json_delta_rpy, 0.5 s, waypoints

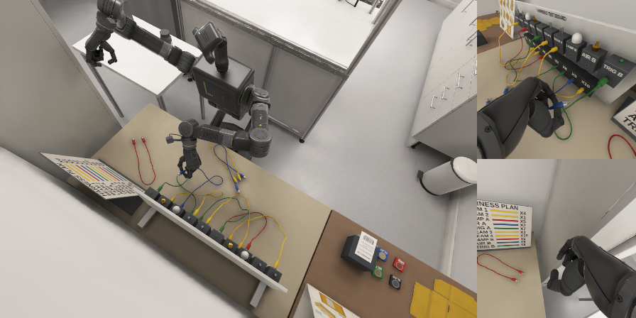R 425 -335 402, 16 23 -96, 82 -57 0, 13, tips 17 27 106, 17 66 108, 6 44 74, -10 40 66, -21 39 59. L 567 112 128, 45 -26 -86, -36 -93 9, 2, tips 18 -34 106, 18 -57 108, 7 -45 62, -10 -44 55, -22 -42 51. Base. Camera 819 459 1105, -42 -15 -89, -51 86 9

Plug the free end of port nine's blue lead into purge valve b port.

{"right": {"position": {"x": 0.2, "y": 0.0, "z": -0.2}, "thumb": {"thumb_x": 0.1, "thumb_y": -0.4, "thumb_z": -0.2}, "index": {"index_x": -0.2, "index_y": -0.4, "index_z": -0.1}, "middle": {"middle_x": 0.0, "middle_y": 0.4, "middle_z": -0.4}, "ring": {"ring_x": -0.1, "ring_y": -0.1, "ring_z": -0.1}, "little": {"little_x": 0.3, "little_y": 0.0, "little_z": 0.0}}, "left": {"position": {"x": 62.9, "y": 32.1, "z": 12.6}, "rotation": {"roll": -0.6, "pitch": 1.1, "yaw": 21.4}, "grip": 0.00, "thumb": {"thumb_x": 0.9, "thumb_y": -9.1, "thumb_z": -5.0}, "index": {"index_x": 2.0, "index_y": 10.5, "index_z": -6.0}, "middle": {"middle_x": 0.0, "middle_y": -0.1, "middle_z": 0.0}, "ring": {"ring_x": -0.1, "ring_y": -0.3, "ring_z": -0.4}, "little": {"little_x": 0.4, "little_y": 0.0, "little_z": 0.1}}, "base": {"forward": 0.1, "left": 0.0, "turn_left": 0.0}}
